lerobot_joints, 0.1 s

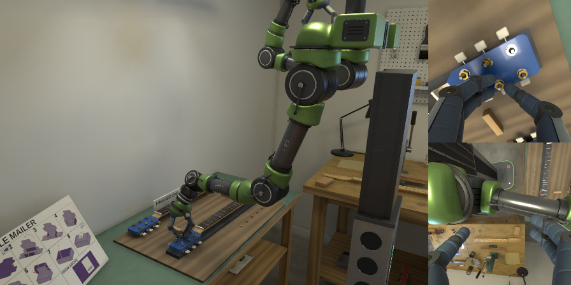R joints 14 93 114 9 104 -9, 221 -274 1747, -17 4 -98, 99 0 -17, 90, tips 0 -54 146, 12 53 147, -12 53 147. L joints -7 12 73 -37 -69 -110, 575 221 931, -1 -1 -100, 58 82 -1, 13, tips 0 16 145, 12 -15 146, -12 -15 146. Torso joints 836. Base. Camera -215 1189 1672, 53 -81 -27, -84 -55 1
{"right_j1.pos": 14.2, "right_j2.pos": 92.7, "right_j3.pos": 114.1, "right_j4.pos": 9.4, "right_j5.pos": 103.8, "right_j6.pos": -8.7, "right_grip.pos": 71, "right_thumb_x.pos": 0.0, "right_thumb_y.pos": -54.0, "right_thumb_z.pos": 145.8, "right_index_x.pos": 11.5, "right_index_y.pos": 53.0, "right_index_z.pos": 146.8, "right_middle_x.pos": -11.5, "right_middle_y.pos": 53.0, "right_middle_z.pos": 146.8, "left_j1.pos": -7.0, "left_j2.pos": 12.4, "left_j3.pos": 73.3, "left_j4.pos": -36.7, "left_j5.pos": -68.9, "left_j6.pos": -109.9, "left_grip.pos": 10, "left_thumb_x.pos": 0.0, "left_thumb_y.pos": 15.6, "left_thumb_z.pos": 145.3, "left_index_x.pos": 11.5, "left_index_y.pos": -15.0, "left_index_z.pos": 146.4, "left_middle_x.pos": -11.5, "left_middle_y.pos": -14.5, "left_middle_z.pos": 146.5, "t1.pos": 835.5, "forward.pos": 0.0, "left.pos": 0.0, "turn_left.pos": 0.0}

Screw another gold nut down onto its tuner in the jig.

{"right_j1.pos": 14.2, "right_j2.pos": 92.7, "right_j3.pos": 114.1, "right_j4.pos": 9.3, "right_j5.pos": 103.8, "right_j6.pos": -8.7, "right_grip.pos": 71, "right_thumb_x.pos": 0.0, "right_thumb_y.pos": -54.3, "right_thumb_z.pos": 145.8, "right_index_x.pos": 11.5, "right_index_y.pos": 52.6, "right_index_z.pos": 146.8, "right_middle_x.pos": -11.5, "right_middle_y.pos": 52.6, "right_middle_z.pos": 146.8, "left_j1.pos": -8.0, "left_j2.pos": 19.9, "left_j3.pos": 62.7, "left_j4.pos": -39.4, "left_j5.pos": -89.3, "left_j6.pos": -79.0, "left_grip.pos": 10, "left_thumb_x.pos": 0.0, "left_thumb_y.pos": 16.2, "left_thumb_z.pos": 145.5, "left_index_x.pos": 11.5, "left_index_y.pos": -15.0, "left_index_z.pos": 146.2, "left_middle_x.pos": -11.5, "left_middle_y.pos": -13.9, "left_middle_z.pos": 146.4, "t1.pos": 835.5, "forward.pos": 0.2, "left.pos": 0.1, "turn_left.pos": 0.0}
